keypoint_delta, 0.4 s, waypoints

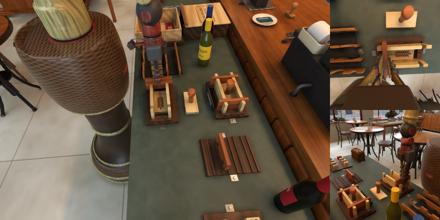R -60 541 579, 1 100 -1, 6 -1 -100, 11. Camera 645, -4 80 60, 100 6 0

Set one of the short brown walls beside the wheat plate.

R500506500501501490500501511
